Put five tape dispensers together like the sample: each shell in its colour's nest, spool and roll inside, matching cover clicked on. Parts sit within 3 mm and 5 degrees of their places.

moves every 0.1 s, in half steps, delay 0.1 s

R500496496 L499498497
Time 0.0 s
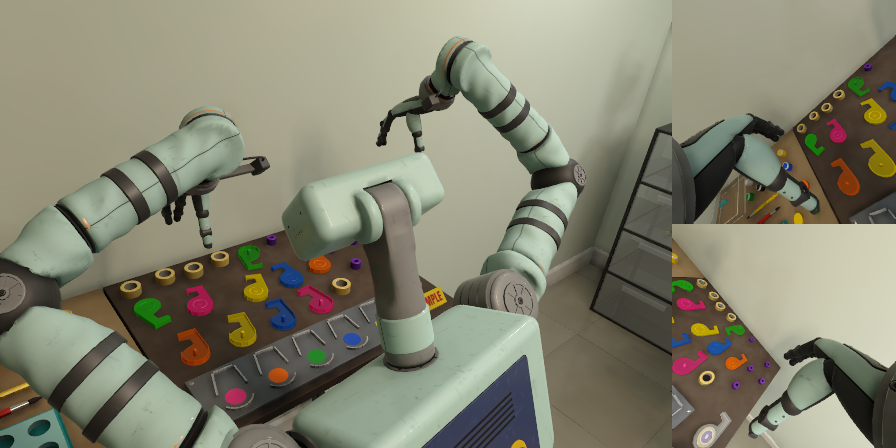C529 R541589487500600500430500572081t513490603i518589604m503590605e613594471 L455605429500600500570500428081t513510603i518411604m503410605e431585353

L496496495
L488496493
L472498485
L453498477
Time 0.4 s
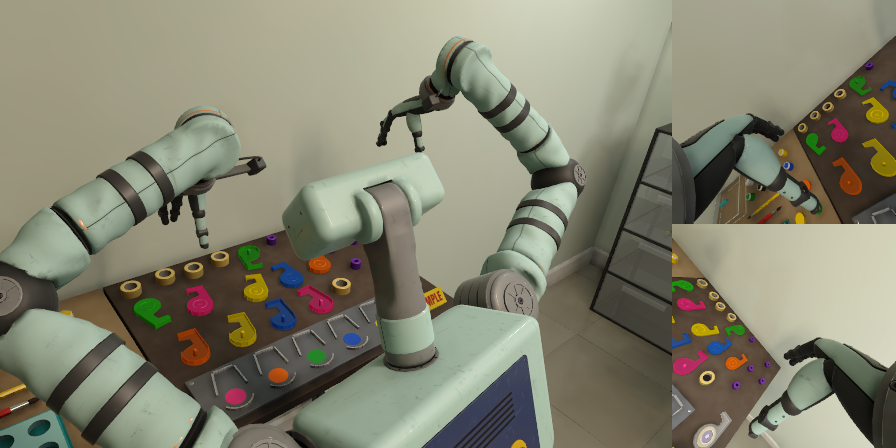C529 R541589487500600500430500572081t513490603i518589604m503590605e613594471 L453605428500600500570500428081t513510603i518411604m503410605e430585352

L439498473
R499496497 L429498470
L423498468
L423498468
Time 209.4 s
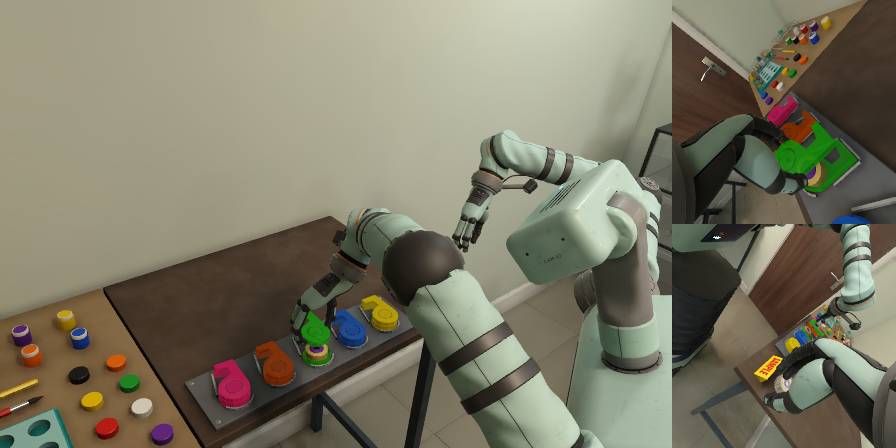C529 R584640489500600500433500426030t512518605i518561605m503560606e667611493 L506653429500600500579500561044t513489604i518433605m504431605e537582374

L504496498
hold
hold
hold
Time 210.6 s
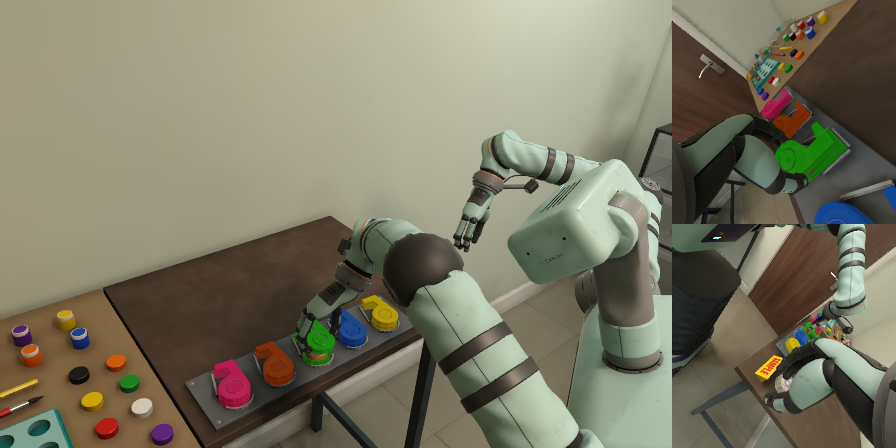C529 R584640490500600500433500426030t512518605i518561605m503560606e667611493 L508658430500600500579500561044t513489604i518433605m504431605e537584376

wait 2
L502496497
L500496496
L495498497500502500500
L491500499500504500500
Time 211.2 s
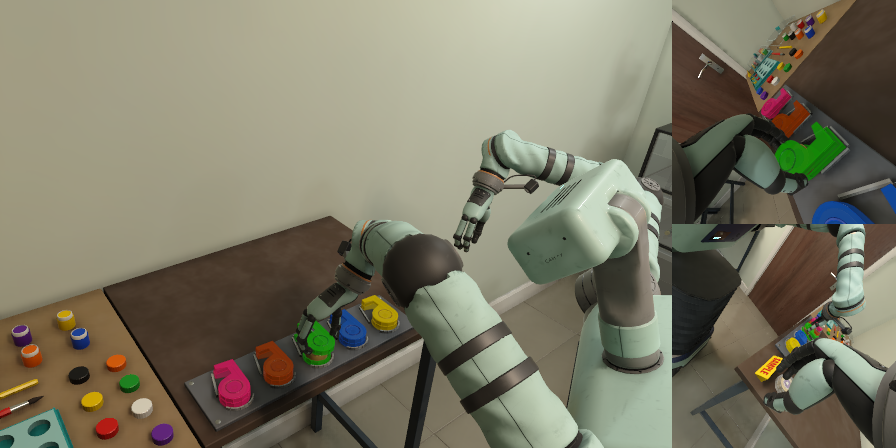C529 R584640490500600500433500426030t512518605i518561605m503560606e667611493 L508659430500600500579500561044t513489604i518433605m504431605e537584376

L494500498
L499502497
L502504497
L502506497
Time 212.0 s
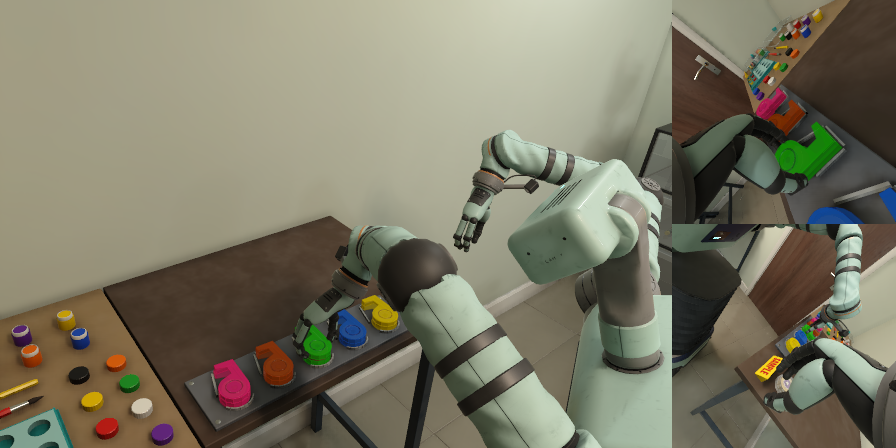C529 R584640490500600500433500426030t512518605i518561605m503560606e667611493 L507662431500600500580500560044t513489604i518433605m504431605e536586377

Lt500501500i500499500
Lt500501500i500498500m500498500
Lt500502500i500498500m500497500
Lt500505500i500495500m500495500
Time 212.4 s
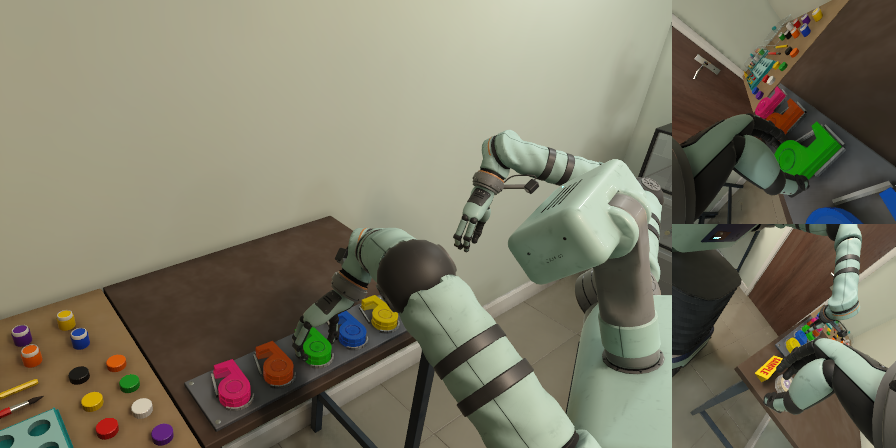C529 R584640490500600500433500426030t512518605i518561605m503560606e667611493 L507663430500600500580500560049t513492604i518430605m503429605e535587377

Lm500497500
Lt500503500
hold
L500496496
Li499500500
hold
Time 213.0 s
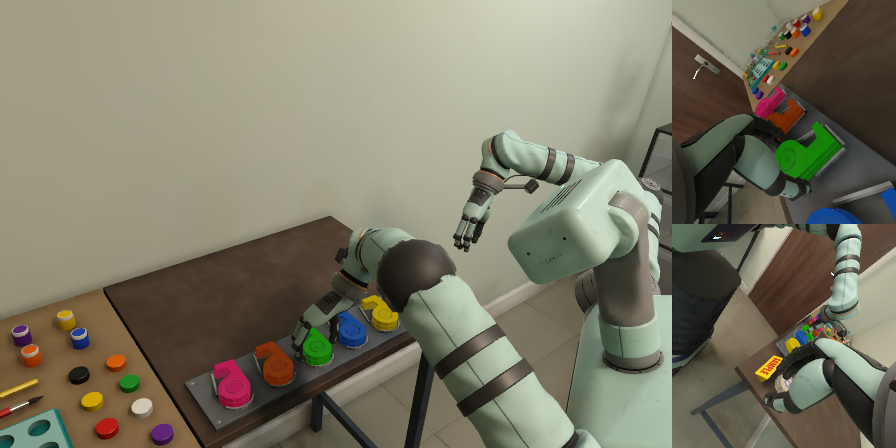C529 R584640490500600500433500426030t512518605i518561605m503560606e667611493 L507663430500600500580500560057t513496604i518426605m503426605e535587377

hold
L499490497
L499482497t500496500i500504500m500503500
L502476497t500491500i500509500m500508500
L502476497t500487500i500513500m500512500
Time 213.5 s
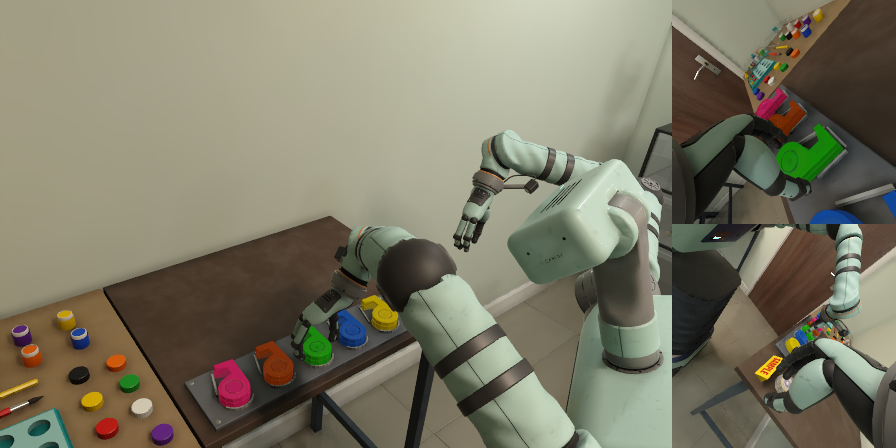C529 R584640490500600500433500426030t512518605i518561605m503560606e667611493 L506661430500600500580500560054t513494604i517428605m503428605e536585376

L502480501t500492500i500508500m500509500
L501486503i500503500m500501500
L502492501t500501500i500501500m500501500
Lt500497500i500503500m500503500
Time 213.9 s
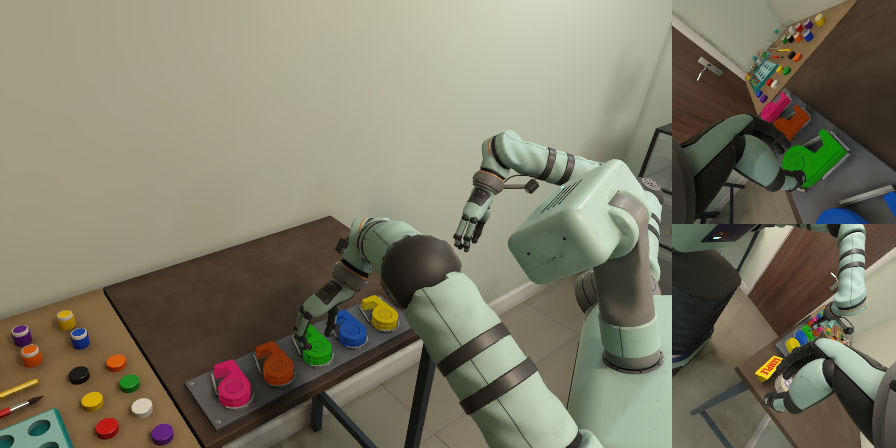C529 R584640490500600500433500426030t512518605i518561605m503560606e667611493 L506657431500600500580500560035t513485604i517438605m503436605e536584376

L501498498t499500500i501500500m500501500
L499500497t500493499i500504499m500502499
L500502496t500498500i500501500m500502500
L502504497t500497500i500502500m500502500
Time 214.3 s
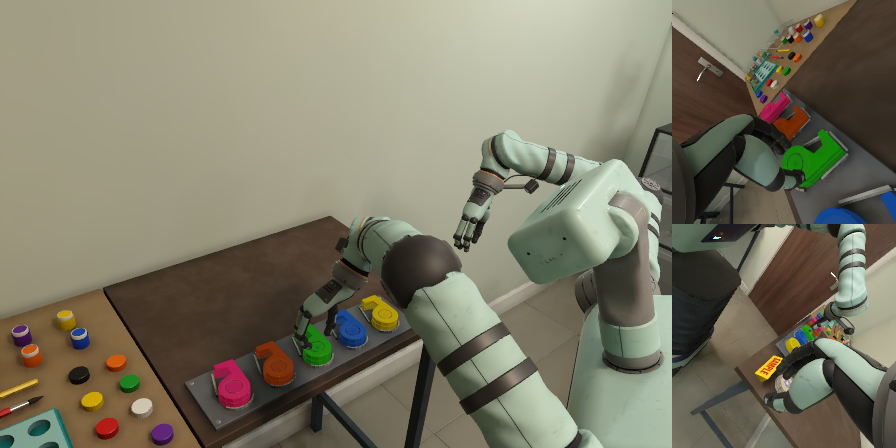C529 R584640490500600500433500426030t512518605i518561605m503560606e667611493 L506658431500600500580500560030t513482604i518440605m503439605e536585376

L501506498t501492499i500505500m500503500
L499506497t500499500i500500501m500501500
L500508496t500502500
L502512497i500497500
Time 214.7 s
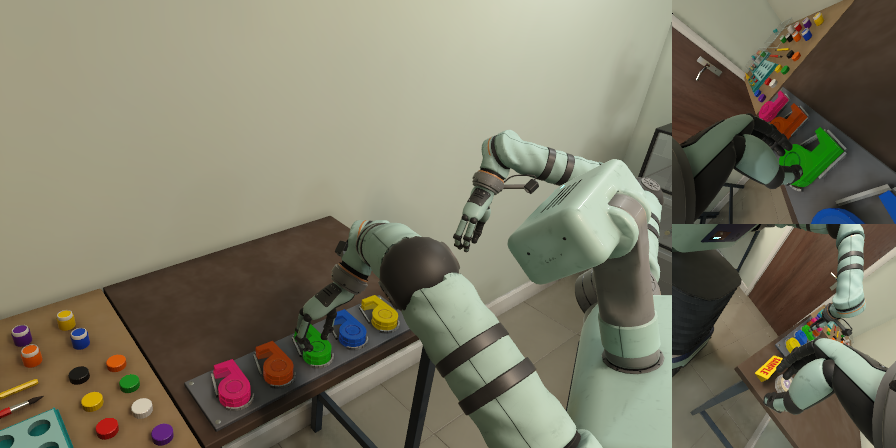C529 R584640490500600500433500426030t512518605i518561605m503560606e667611493 L506659431500600500580500560022t513477604i518443605m503441605e536586377

L502516497i500497500
L501520498t499504501i500497500
L501522498i500496501m500499501
L500526496
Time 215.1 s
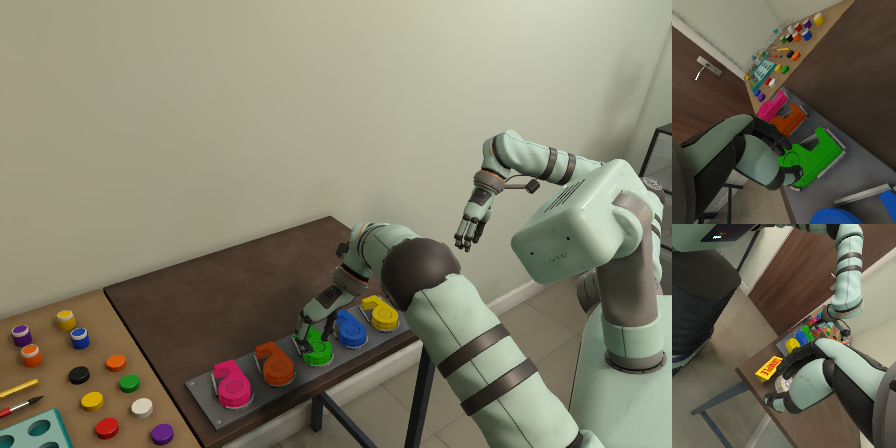C529 R585640489500600500433500426030t512518605i518561605m503560606e667611493 L507660431499600501580500560024t513478604i518443605m503441605e536586377

Lt499505502i500496501
Lt499506502i500495501
hold
Lt498507501i500494501
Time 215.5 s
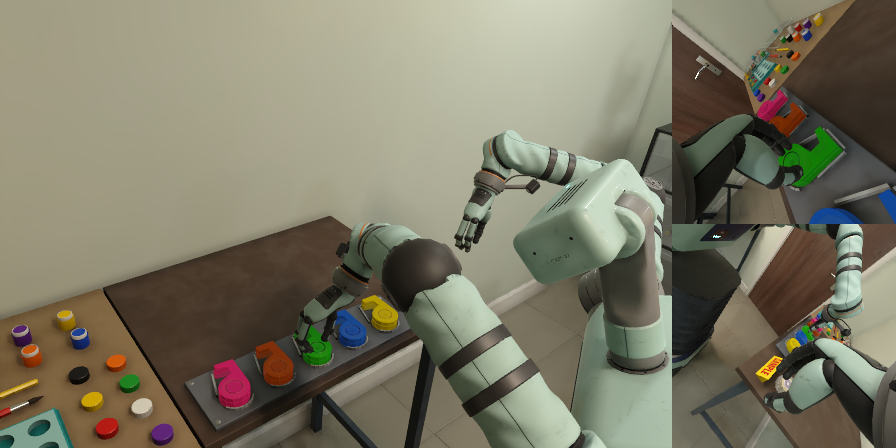C529 R585640489500600500433500426030t512518605i518561605m503560606e667611493 L507660431499600501580500560024t513478604i518443605m504441605e535586377

L501524498t498510501i500491501m500496501
L501518498t498512501i500489501m500494501
L499508497t498513501i500489501
L500498496t498514501i500488501m500494502
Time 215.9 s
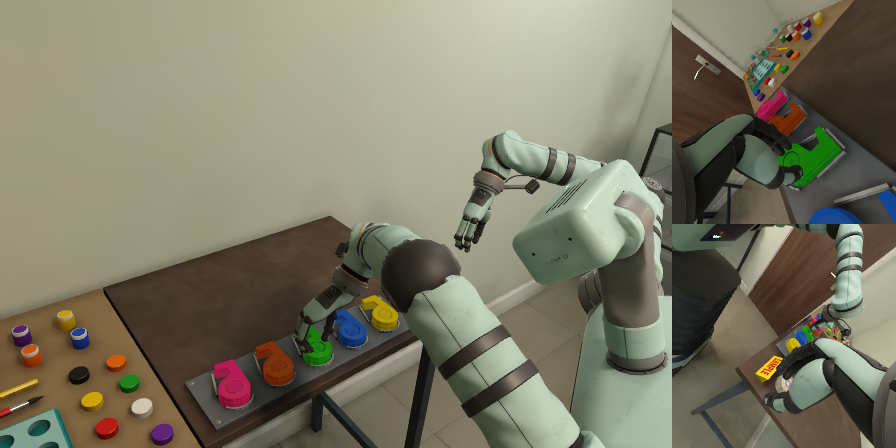C529 R585640489500600500433500426030t512518605i518561605m503560606e667611493 L506660431500600501580500560026t513478604i518441605m504440605e535586377

L502488497t498514501m500495502
L504480498i500501500
L505476496t501497500i500506500m500499500
L503484495t502493500m500502499
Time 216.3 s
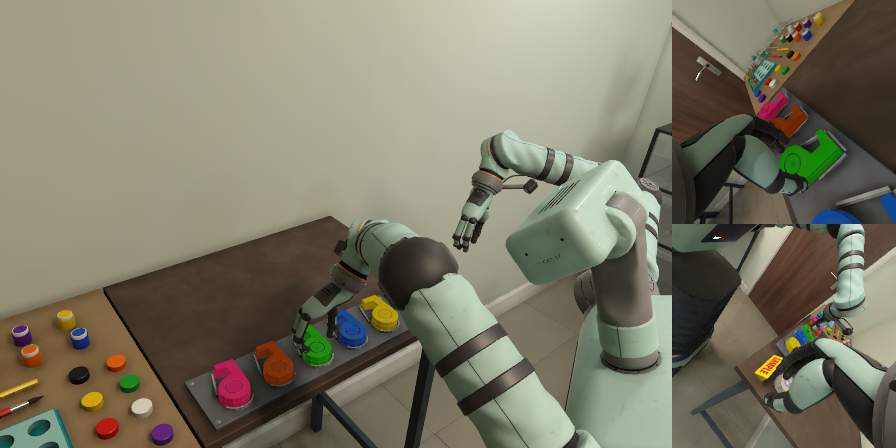C529 R584640490500600500433500426030t512518605i518561605m503560606e667611493 L506658431500600500580500560047t511492605i518431606m504434606e536585376

Lt502492500i500504500m500503499
hold
hold
hold
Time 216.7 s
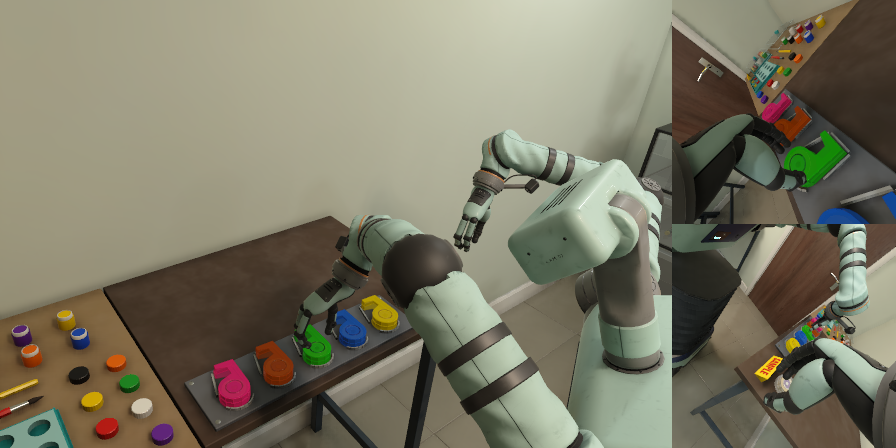C529 R584640490500600500433500426030t512518605i518561605m503560606e667611493 L506657431500600500580500560035t513485605i518437606m504437606e537584376

hold
L502486497t500505500i500495500m500495500
L501474498t500511500i500490500m500490500
L501458498
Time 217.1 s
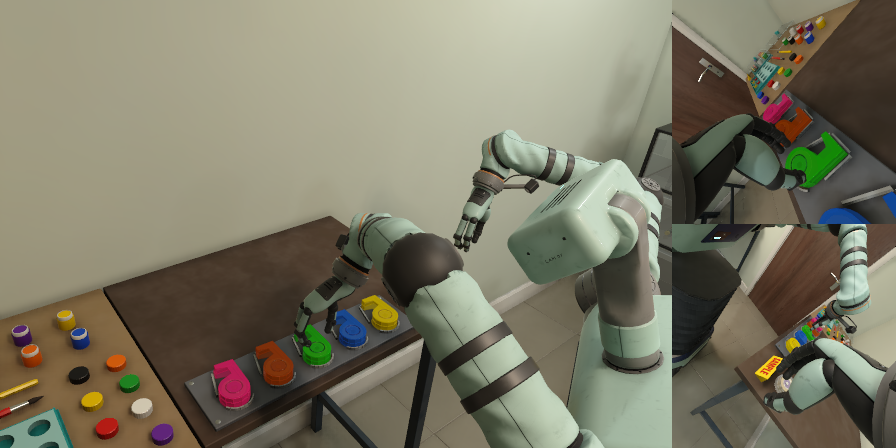C529 R584640490500600500433500426030t512518605i518561605m503560606e667611493 L506654431500600500580500560043t513488605i518433606m504433606e537583375

L502448497
L500438496
L499434497i500499500
L499436497
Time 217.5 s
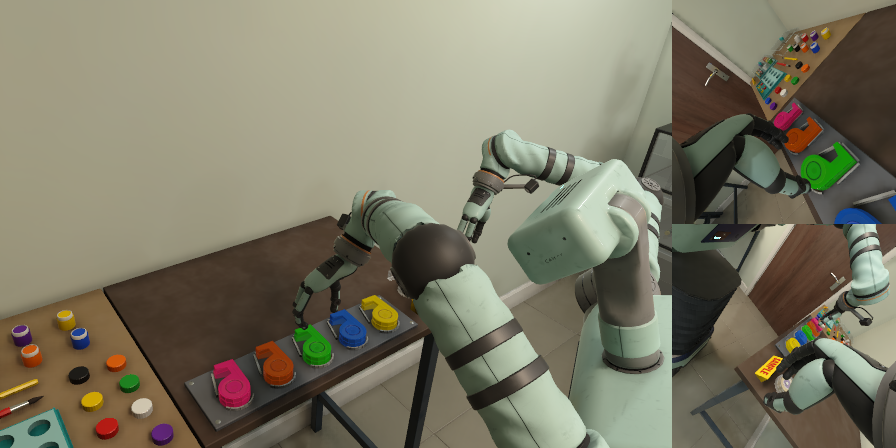C529 R584640490500600500433500426030t512518605i518561605m503560606e667611493 L506641431500600500580500560055t513495605i518428606m504427605e540578373

L501444498e504494498
L502458497e496502500
L500472496e493506500
L499486497
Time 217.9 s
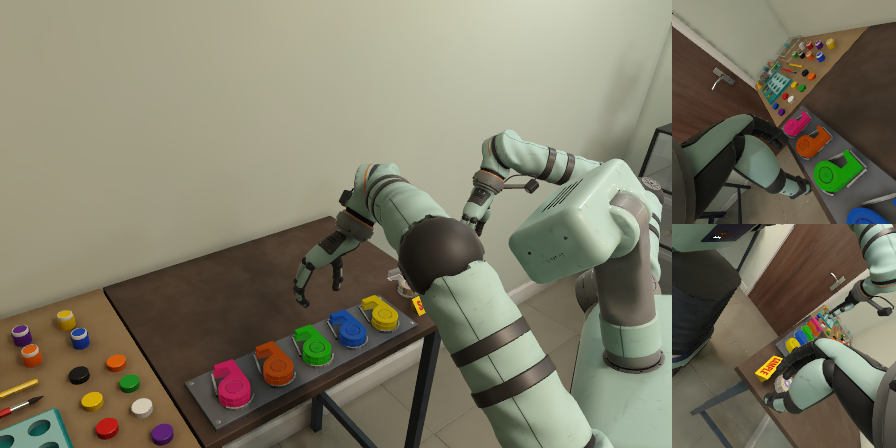C529 R584640490500600500433500426030t512518605i518561605m503560606e667611493 L507632431500600500580500560055t513495605i518427606m504427605e540576372

hold
L502498497
hold
hold
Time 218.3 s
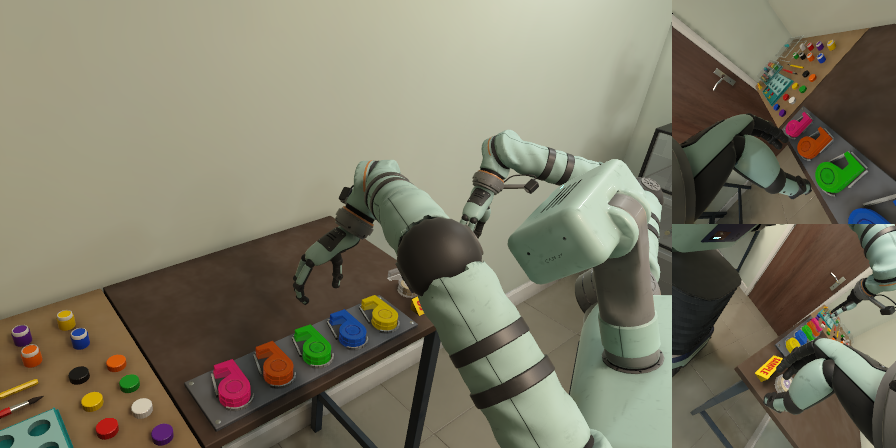C529 R584640490500600500433500426030t512518605i518561605m503560606e667611493 L507632431500600500580500560055t513495605i518427606m504427605e540576372

hold
hold
hold
hold
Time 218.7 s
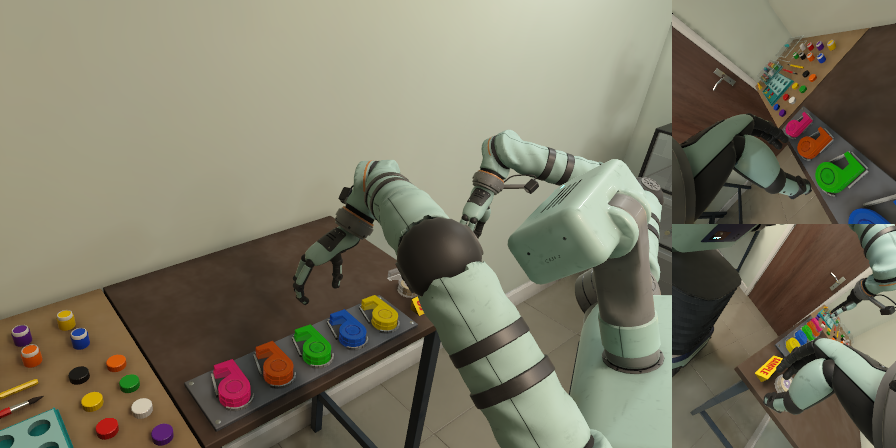C529 R584640490500600500433500426030t512518605i518561605m503560606e667611493 L506632431500600500580500560055t513495605i518427606m504427605e540576372

done
